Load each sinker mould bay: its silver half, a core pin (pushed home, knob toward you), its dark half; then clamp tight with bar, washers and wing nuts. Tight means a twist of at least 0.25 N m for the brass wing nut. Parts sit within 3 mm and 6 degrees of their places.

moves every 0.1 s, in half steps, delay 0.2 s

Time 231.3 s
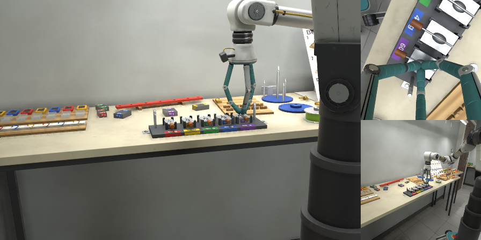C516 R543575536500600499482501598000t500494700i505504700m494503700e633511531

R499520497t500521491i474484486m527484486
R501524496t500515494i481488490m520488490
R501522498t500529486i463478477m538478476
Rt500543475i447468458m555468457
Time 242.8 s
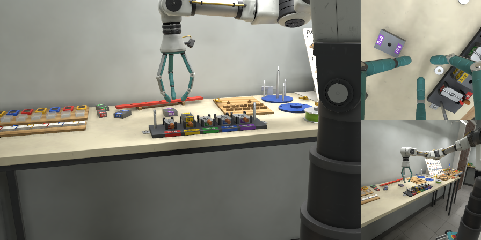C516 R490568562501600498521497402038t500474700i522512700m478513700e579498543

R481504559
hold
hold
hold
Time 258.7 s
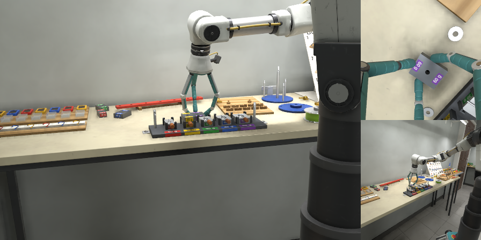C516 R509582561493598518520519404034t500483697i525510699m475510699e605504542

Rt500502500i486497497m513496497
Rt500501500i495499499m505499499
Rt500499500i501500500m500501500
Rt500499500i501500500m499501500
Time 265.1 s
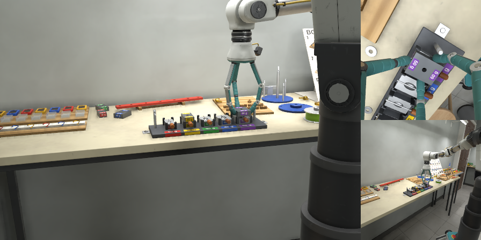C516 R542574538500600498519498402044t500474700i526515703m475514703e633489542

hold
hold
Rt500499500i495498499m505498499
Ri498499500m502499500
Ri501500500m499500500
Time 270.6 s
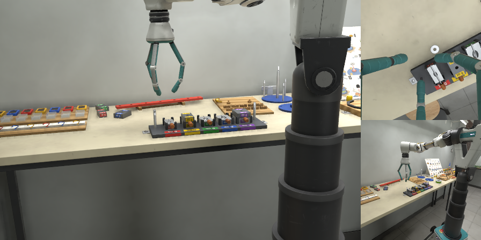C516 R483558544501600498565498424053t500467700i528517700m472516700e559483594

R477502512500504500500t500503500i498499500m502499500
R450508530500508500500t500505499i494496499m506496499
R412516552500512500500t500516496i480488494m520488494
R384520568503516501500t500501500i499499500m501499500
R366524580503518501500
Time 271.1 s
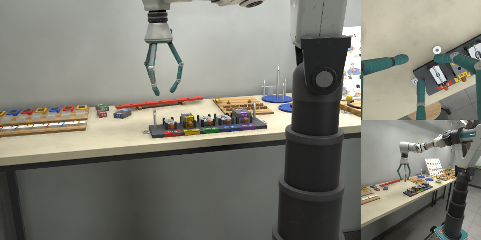C516 R479559546501600498563498423043t500472699i524514699m476514699e556485593

R357524585503520501500m490506503
R354526588503520501500
R352528589503522501500
R354526588504522503500
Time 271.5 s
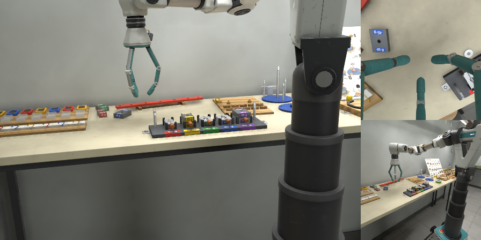C516 R458563558501600498556498417044t500472700i524514700m476514700e543492587

R360526583504520503500
R380520573504516503500
R406516557504514503500
R440508537
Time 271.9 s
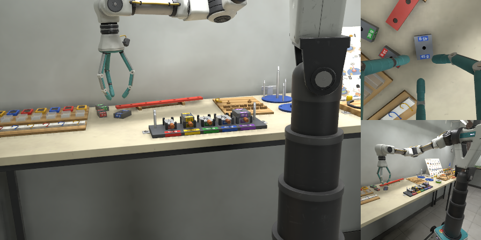C516 R436568572501600499546498411044t500472700i525514700m475514700e525496577

hold
hold
hold
hold
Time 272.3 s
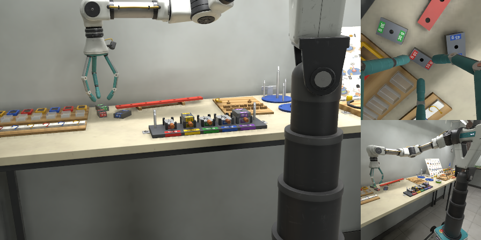C516 R426569578501600499542499409044t500472700i525514700m475514700e518495573

R501498497
R501500497
R501514497500504500500
R502532499500510500500
R502548499500510500500
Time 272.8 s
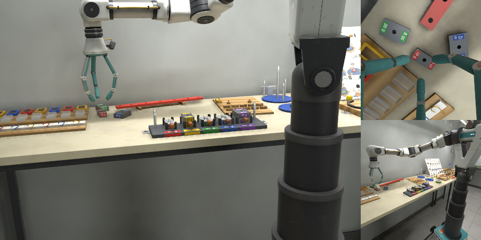C516 R425570579500600500542500409044t500472700i525514700m475514700e518496573

R503554501500510500500
R502552499
R502548499
R501532497
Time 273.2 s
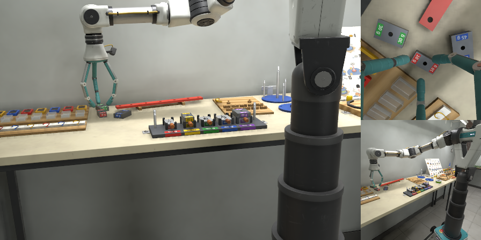C516 R425577579500600500537500407044t500472700i525514700m475514700e517499571

hold
hold
R504500498501500502500
hold
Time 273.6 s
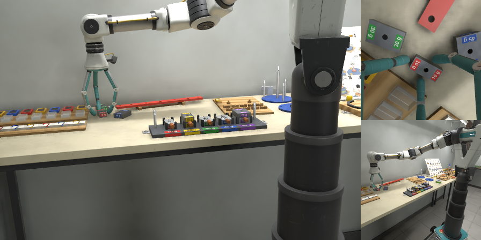C516 R425582579500600500536500407044t500472700i525514700m475514700e517500570

hold
hold
Rt500504500i494497500m506497500
Ri496498502m504498502
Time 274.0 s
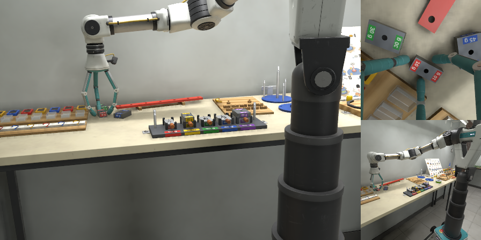C516 R425583579500600500536500407044t500472700i525514700m475514700e517500570

Ri496498502m504498502
Ri495497501m505497501
Ri493496500m507496500
R501496497i493496499m507496499
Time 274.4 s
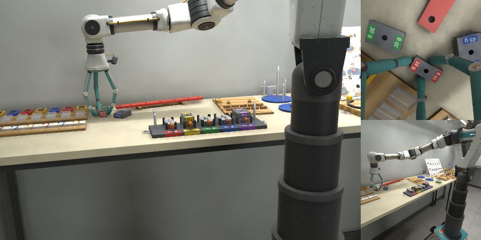C516 R425583579500600500536500407035t500475700i520512701m480512702e517500570

Ri491496498m509495498
Ri492497498m508497498
Rt500501500
Rt500502499
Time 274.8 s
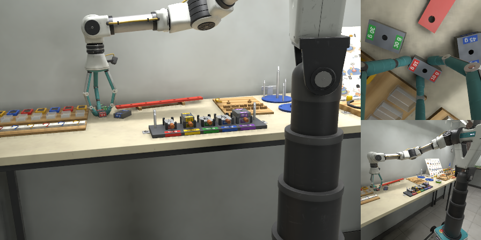C516 R425583579500600500536500407030t500475700i518508702m483508702e517500570

Rt500503499
Rt500503499
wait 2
R503470496
R508444494
R528424476500502500500e528476533
R555422454500504500500e553480547
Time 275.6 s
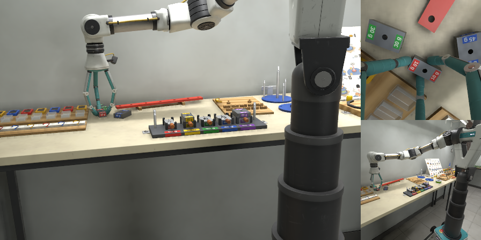C516 R425580579500600500536500407030t500476699i518509702m483509702e518499571

R589434428500508500500e577486557
R612448407500510500500
R629460396499512498500
R634464389499512498500
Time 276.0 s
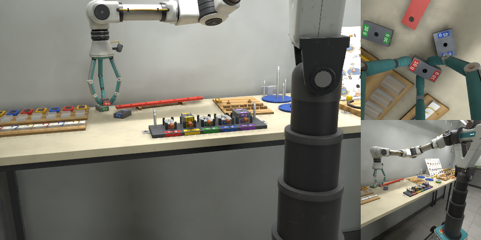C516 R435570570499600500533501406030t500476699i518509702m483509702e528497579

R636466388499512498500
R637468385499512498500
R635468386499512498500
R637472385499512498500
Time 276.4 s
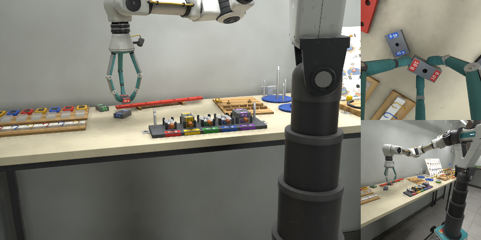C516 R455565554499600501527501404030t500476699i518509702m483509702e542496586

R636480388499512498500
R631494392499510498500
R608520409497508499500
R582544431497506499500
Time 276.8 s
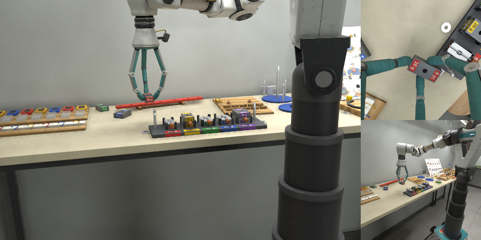C516 R476562537499600501521502402030t500476699i518509702m483509702e551494589

R550560457
R527562477499502498500
R512546489
R504524495499500498500
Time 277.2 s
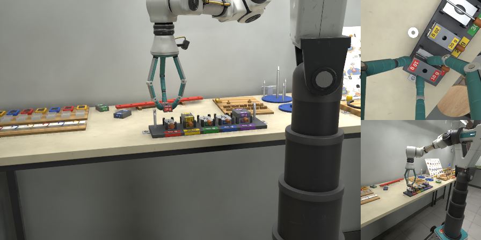C516 R486569528499600500519501402030t500476699i518509702m483509702e555497588

hold
hold
hold
hold
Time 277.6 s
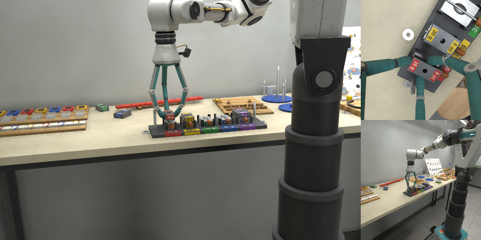C516 R487573528500600500519500402030t500476699i518509702m483509702e556498588

hold
hold
R499498498
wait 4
R504500498498502501500
R504504498496504500500
R504506500
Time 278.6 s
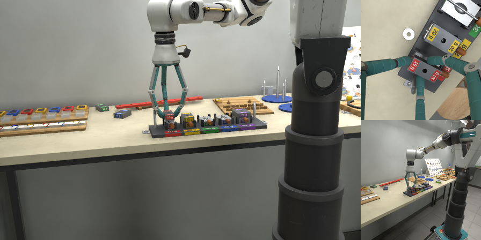C516 R486573528500600500519500402030t500476699i518509702m483509702e556499588

R504508498
R504508498
R501508497
R501508497
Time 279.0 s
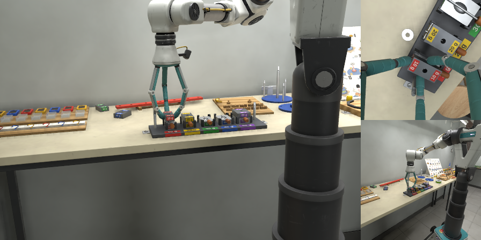C516 R487574528500600498517498401030t500476699i518509702m483509702e557498588

R501508497
hold
hold
hold
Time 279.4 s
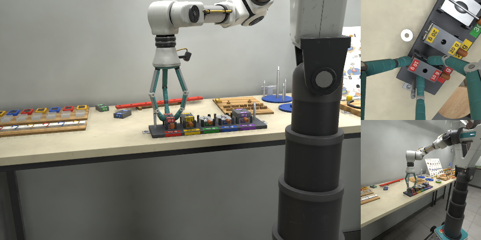C516 R487576528500600498517498401030t500476699i518509702m483509702e557499588

Rt500500501i494498499m506498499
Rt500500501i498499499m502499499
Rt500500499i501500500m499500500
Rt500499499i501501500m499501500
Rt500498499i501501500m498502500
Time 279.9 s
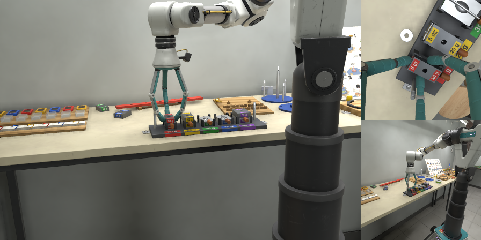C516 R487576528500600498517498401032t500475699i519509702m482509702e557499588

Rt500497500i502502500m498502500
Rt500495500i505504499m495503499
Ri505504498m494504498
Rt500499500i503503498m496503498
Rt500502501i500501499m499501499
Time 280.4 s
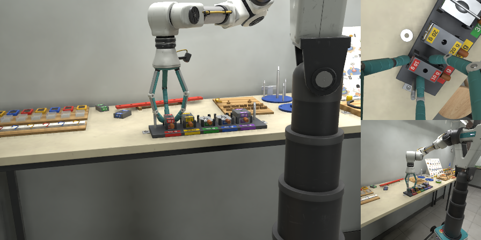C516 R487576528500600498517498401041t500470699i523512701m478511701e557499588

Rt500504501
Ri499500500m501500500
Rt500502500
R502496499i499500500
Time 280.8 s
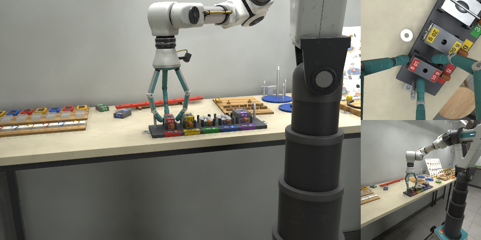C516 R487576528500600498517498401042t500472700i524513700m476513700e557499588

R502492499m501500500
R501486497
R501478497
R501468497
R501458497
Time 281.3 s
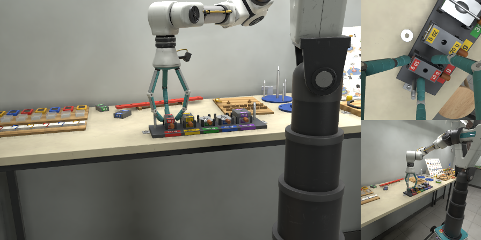C516 R487575528500600498517498401041t500473700i523513700m477513700e557498588

R501440497
R496428502500506500500
R478434523500530500500
R457452547500558500500
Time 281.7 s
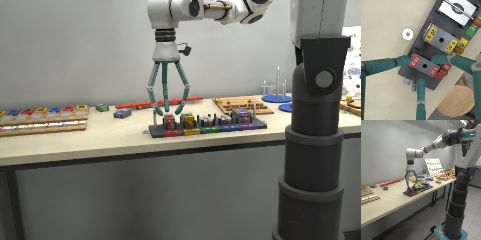C516 R487568528500600498517498401041t500473700i523513700m477513700e556496589

R435472571500584500500
R421488583499600498500
R415498588499606498500
R414506591500610500500
